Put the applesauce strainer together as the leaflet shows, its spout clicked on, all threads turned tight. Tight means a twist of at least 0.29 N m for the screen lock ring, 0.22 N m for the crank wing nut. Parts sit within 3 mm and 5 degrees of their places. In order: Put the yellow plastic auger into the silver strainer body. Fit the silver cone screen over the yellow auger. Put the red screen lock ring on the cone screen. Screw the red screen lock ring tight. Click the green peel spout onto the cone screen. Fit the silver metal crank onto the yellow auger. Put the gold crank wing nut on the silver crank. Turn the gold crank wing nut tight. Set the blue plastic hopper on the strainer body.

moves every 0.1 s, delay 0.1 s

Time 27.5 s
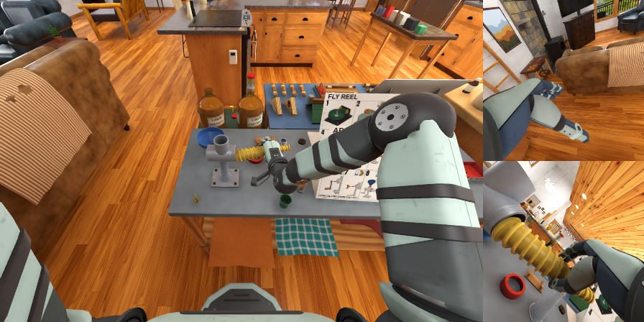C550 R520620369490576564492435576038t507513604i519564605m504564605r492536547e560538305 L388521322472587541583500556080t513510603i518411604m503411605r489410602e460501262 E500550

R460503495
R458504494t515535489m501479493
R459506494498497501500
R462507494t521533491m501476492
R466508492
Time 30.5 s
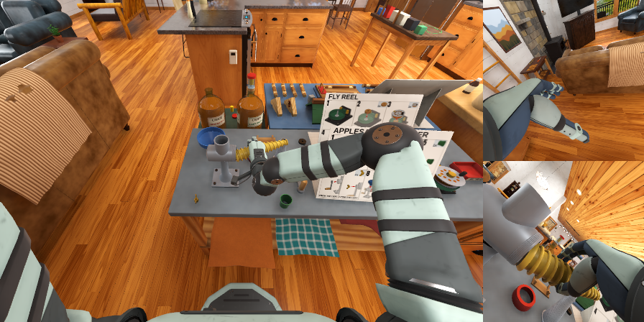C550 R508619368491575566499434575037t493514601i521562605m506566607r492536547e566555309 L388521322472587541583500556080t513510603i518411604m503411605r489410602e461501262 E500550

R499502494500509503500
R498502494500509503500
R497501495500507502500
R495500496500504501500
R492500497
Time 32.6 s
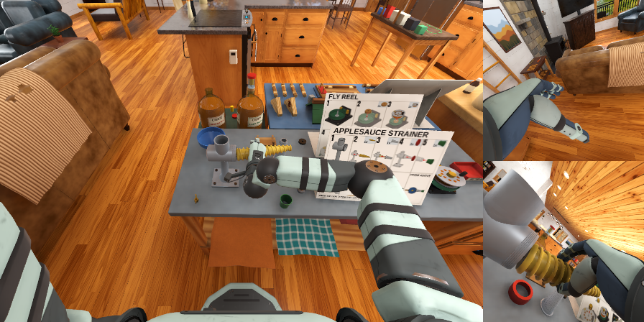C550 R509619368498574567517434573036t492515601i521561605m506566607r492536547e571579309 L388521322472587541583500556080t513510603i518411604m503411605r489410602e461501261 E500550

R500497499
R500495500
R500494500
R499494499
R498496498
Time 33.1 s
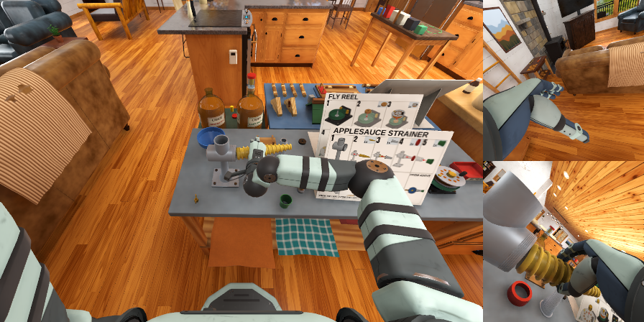C550 R509618369499574567517434573036t492515601i521561605m506566607r492536547e571579309 L388521322472587541583500556080t513510603i518411604m503411605r489410602e461501261 E500550

R498498498
hold
hold
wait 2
R499499499
R497499499
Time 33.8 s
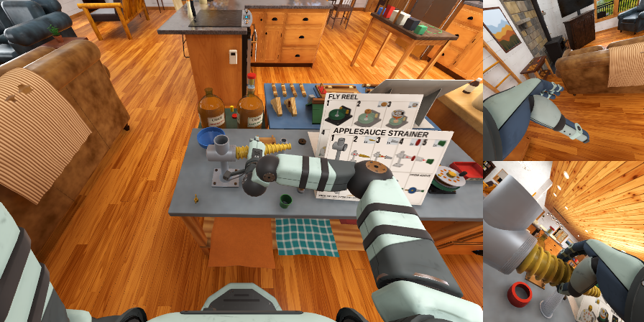C550 R508618369499574567517434573036t492515601i521561605m506566607r492536547e571580309 L388521322472587541583500556080t513510603i518411604m503411605r489410602e461501261 E500550

R496499498
R496499498
R497498498
R497498498
R497499498
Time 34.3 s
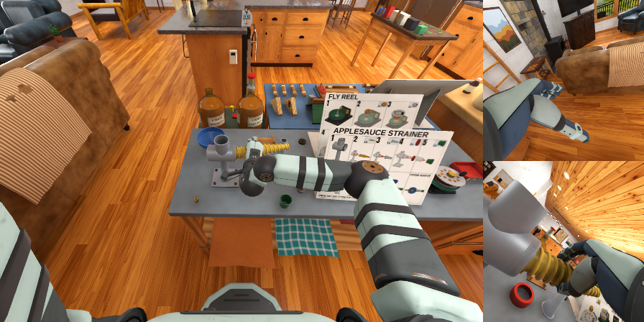C550 R507618369498574567517434573036t492515601i521561605m506566607r492536547e569580309 L388522322472587541583500556080t513510603i518411604m503411605r489410602e461501261 E500550

hold
R499498499m499479493
hold
R500498498
hold
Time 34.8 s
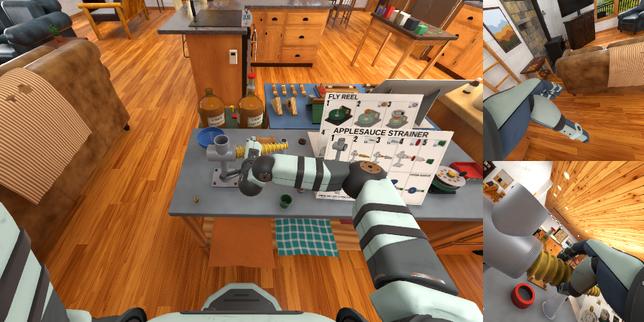C550 R506618369499574567517434573036t492515601i521561605m507566607r492536547e568580309 L388522322472587541583500556080t513510603i518411604m503411605r489410602e461501261 E500550

R499499497500502501500
R497501496500504503500
R495502496500505505500
R495502496500505505500
R495501496500505504500
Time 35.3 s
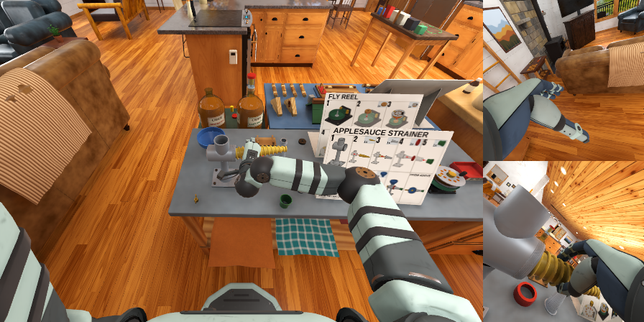C550 R504619368498574567523435572036t492515601i521561605m507566607r492536547e567586309 L388521322472587541583500556080t513510603i518411604m503411605r489410602e461501261 E500550

R494500496501504503500
R494500497
R495499498
hold
R499498498
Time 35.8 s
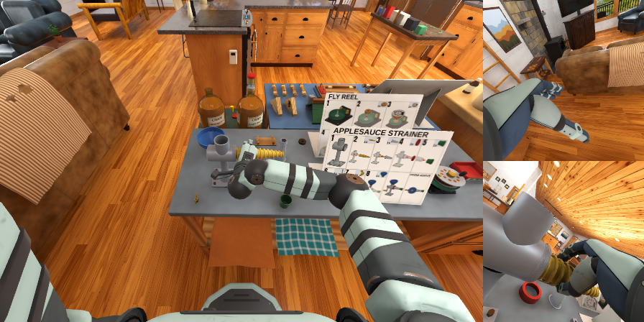C550 R502620367499574568531436570036t492515601i521561605m507566607r492536547e563591308 L388522322472587541583500556080t513510603i518411604m503411605r489410602e461501261 E500550

hold
hold
R497499498
R494499498
R492499498
R492499498
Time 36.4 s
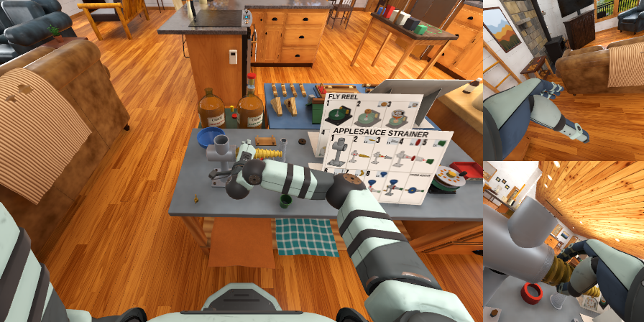C550 R500620367499574568530436570036t493515601i521562605m507566607r492536547e561591308 L388521322472587541583500556080t513510603i518411604m503411605r489410602e461501261 E500550

R492499498
R494499499
R496499499
hold
hold
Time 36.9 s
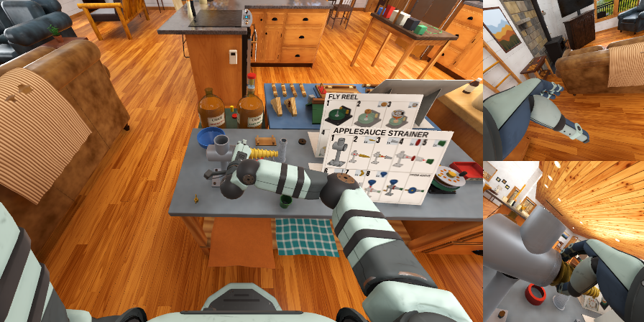C550 R496620367499574568530436570036t493515601i521562605m507566607r492536547e558591309 L388522322472587541583500556080t513510603i518411604m503411605r489410602e461501261 E500550

hold
Rt507518498i499493499m498489498
Rt499500500i500499500m500499500
Rt500499500i500501500m501500500
Rm501501500
Rt501501500i500501500
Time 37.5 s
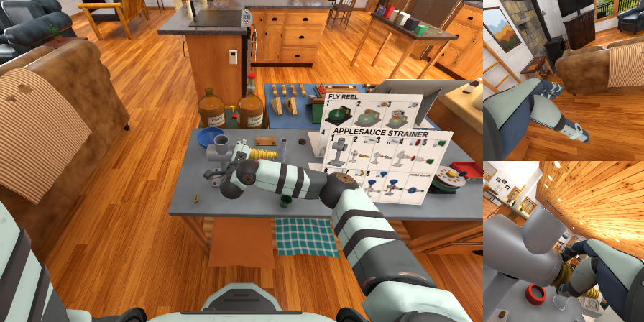C550 R496620367499574568530436570040t492512601i521563606m507567607r492536547e558591309 L388522322472587541583500556080t513510603i518411604m503411605r489410602e461501262 E500550

Rt501500500i500501500m500501500
Rt501496500i500505500m500504499
Rt510493502i499507500m499506499r500499504
Rt516491503i499509500m498508499
Rt514492503i499510500m498509499r500499505
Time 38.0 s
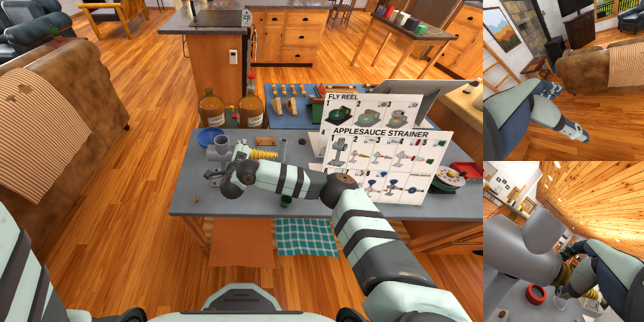C550 R496620367499574568530436570048t495509601i521568606m508571606r492536548e558591309 L388522322472587541583500556080t513510603i518411604m503411605r489410602e461501262 E500550

Rt510495502m499506499r500499504
Rm499502500r500499504
Rm499499500
Rt503500500
Rt503501500
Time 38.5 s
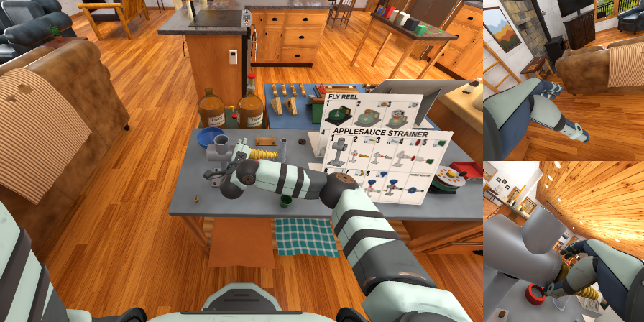C550 R496620367499574568530436570065t511500604i520578606m505578606r492534555e558591309 L388522322472587541583500556080t513510603i518411604m503411605r489410602e461501262 E500550

Rt503501500
R501499499t503501500
R502499499500499500500
R505500499499498498500t503502500
R511502499499495495500
R515503499499493493500t501501500
R517503499499492493500t499500500
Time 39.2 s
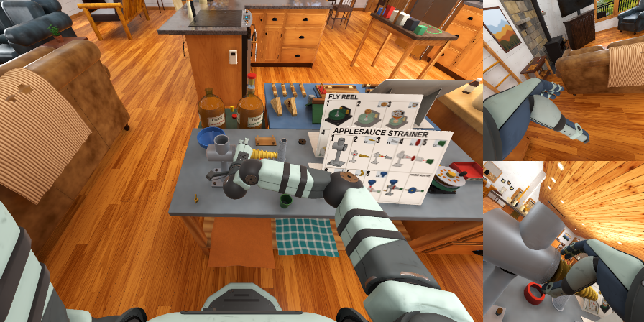C550 R499620367499574567525435572064t514501604i520578606m505578606r492534555e561589309 L388522322472587541583500556080t513510603i518411604m503411605r489410602e461501262 E500550

R517503499499492493500t498499500
R517502500499493492500e506465504
R515502500498493493500t499500500
R513502499498494494500
R510501499499496495500
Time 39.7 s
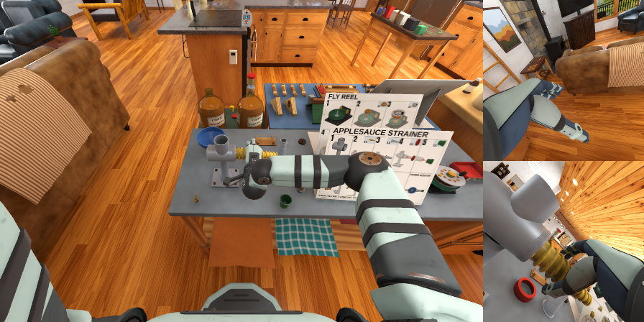C550 R507623368500576565505435576065t513501604i520578606m505578606r492534555e567572311 L388521322472587541583500556080t513510603i518411604m503411605r489410602e461501262 E500550

R505500499
hold
hold
hold
Rt500505500i500498500m500497500
R501500499t500506500i500496500m500495500
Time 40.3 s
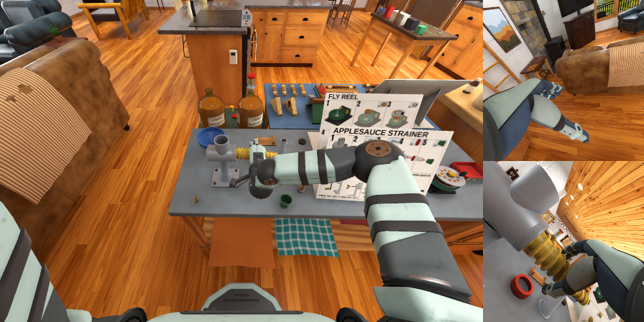C550 R510623368501576564500436576064t513501604i520578606m505578606r492534555e567565311 L388521322472587541583500556080t513510603i518411604m503411605r489410602e461501262 E500550

Rt500506500
Rt500505500i500496500m500495500
Rt500505500i500496500m500495500
Rt500505500i500496500m500495500
Rt500505500i500496500m500495500
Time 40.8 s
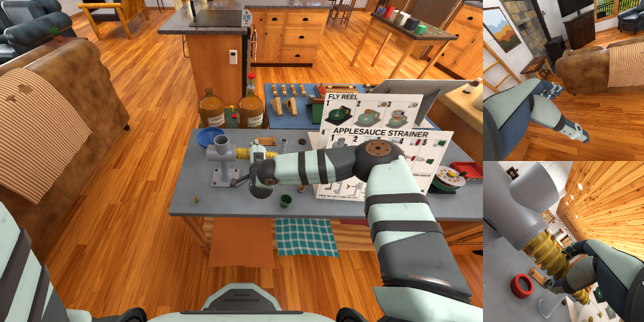C550 R510623368501576564500436576048t513510604i520572606m505570606r492534555e567565311 L388521322472587541583500556080t513510603i518411604m503411605r489410602e461501262 E500550

Ri500496500m500495500
Rt500504500i500496500m500494500
Rt500499500i500495500m500494500
R500498498t500507500i500497500m500497499
R500498498499500500500t501521496i499491499m500491497r500500498
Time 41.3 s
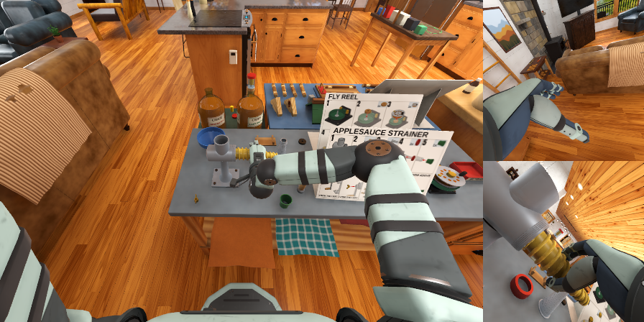C550 R510623368501576565500435576041t513512604i520567606m505564606r492534555e567565311 L388521322472587541583500556080t513510603i518411604m503411605r489410602e461501262 E500550

R500497498t503535489i498485497m500485494
Rt503536487i498483496m500483494r500500497
R500497499t504537486i498481495m500481493
Rr500500498
Ri499481496r500500498
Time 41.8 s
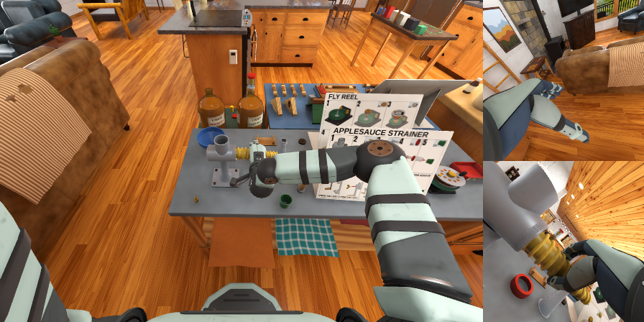C550 R510623368501577564499436577037t513515605i520565605m506564605r492534552e568565310 L388521322472587541583500556080t513510603i518411604m503411605r489410602e461501262 E500550

R500498498i499482496r500500498
hold
Rr500500498
R499499498
R496499498
R492498498r500501499
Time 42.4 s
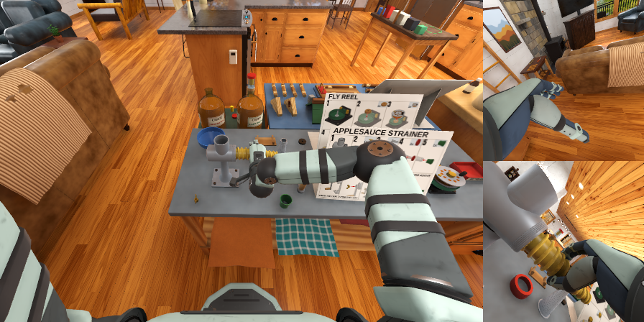C550 R510623368501577564500436577037t513515605i521565605m506564605r492534549e568565310 L388521322472587541583500556080t513510603i518411604m503411605r489410602e461501261 E500550

R489498499500499500500
R488499499
R488498498m498482494r500501499
R490498498
hold
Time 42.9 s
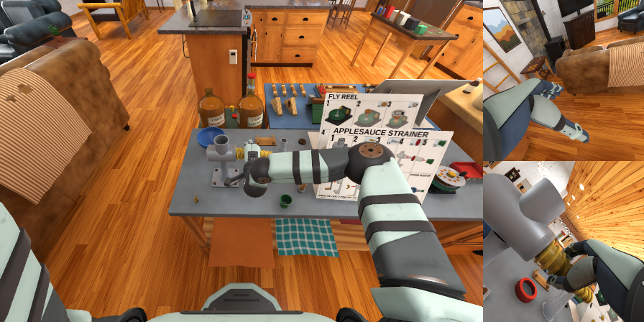C550 R505623368500577564499436577036t513516604i520565605m506563605r492535548e564568311 L388521322472587541583500556080t513510603i518411604m503411605r489410602e461501261 E500550

R498497498
hold
hold
R496498498
R493498498
R491498497
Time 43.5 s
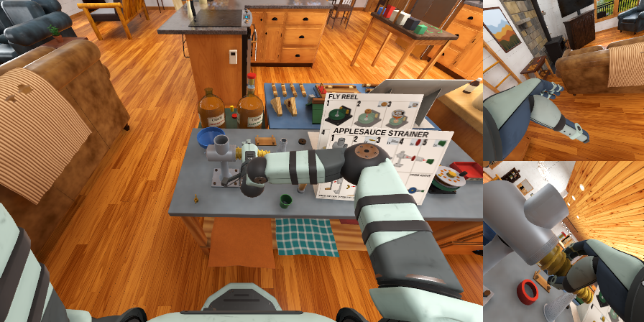C550 R503623368500577564499436577036t512516604i520565605m505563605r492536547e562569311 L388521322472587541583500556080t513510603i518411604m503411605r489410602e461501261 E500550

R491498497
R491498497t506536486i498482496
R492497497
R495497497
hold
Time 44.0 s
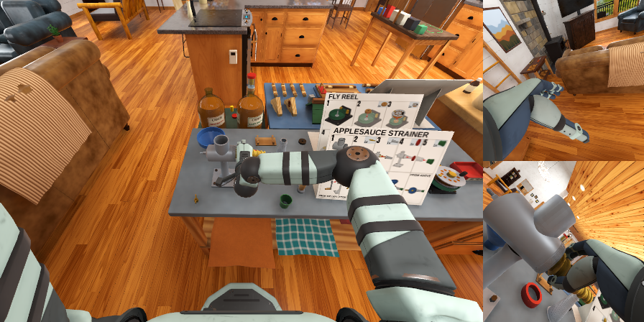C550 R498623368500577564499436577036t512516604i520565605m505563605r492536547e559571311 L388521322472587541583500556080t513510603i518411604m503411605r489410602e461501261 E500550

hold
R498498497t503519496i499491499m500491498
Rt499500500i500499500m500499500
Rt500499500i500501500m500501500
hold
Rt501501500i500501500m500501500
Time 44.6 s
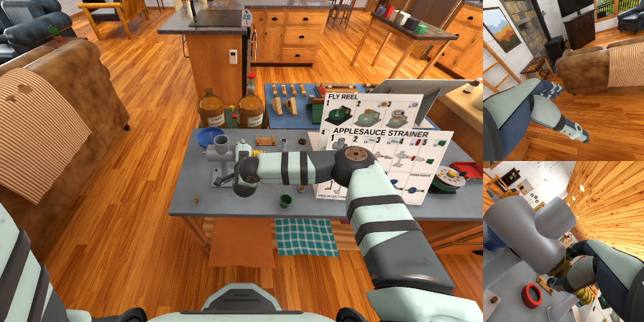C550 R498622368500577564499436577040t511513605i519567605m505565606r492536547e559571312 L388521322472587541583500556080t513510603i518411604m503411605r489410602e461501261 E500550

Rt501500500i500501500
Rt501497500i500505500m500505500
Rt502492499i500509500m500509499r500499504
Rt501490499i500510500m500511499
Rt500494500i500506500m500506500r500499505
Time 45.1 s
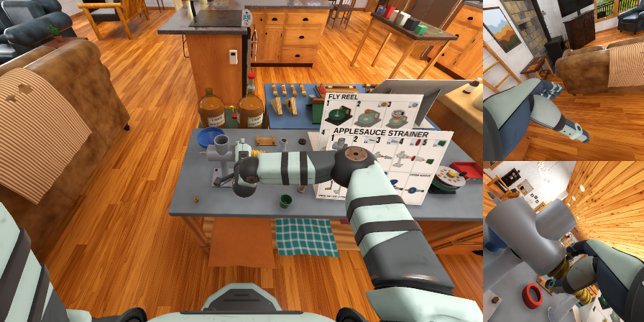C550 R498622368500577564499436577053t513507604i519574606m505572605r492535549e559571312 L388522322472587541583500556080t513510603i518411604m503411605r489410602e461501262 E500550

Ri500501500m500501500r500499504
Ri500498500r500499504
Rt500501500i500497500
hold
hold
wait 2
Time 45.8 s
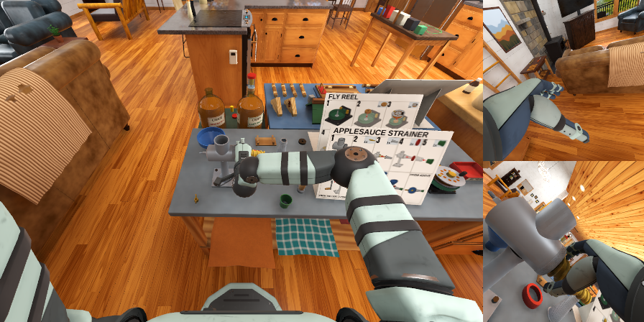C550 R498622368500577564499436577058t512504604i519575605m505575605r492534555e559571312 L388522322472587541583500556080t513510603i518411604m503411605r489410602e461501262 E500550

R501498498
R500494494
R500489489
R499484484
R499480481500499500500
R501483485500500500500e509539491
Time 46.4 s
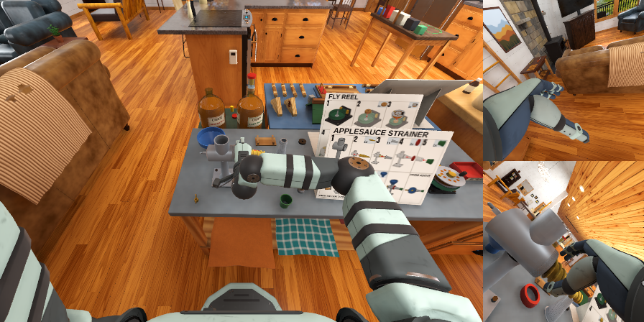C550 R497617364500577564499436577058t512504604i519575605m505575605r492534555e561579311 L388522322472587541583500556080t513510603i518411604m503411605r489410602e461501262 E500550

R503491492e506521494
R502497497e502503499
Re499496501
hold
hold
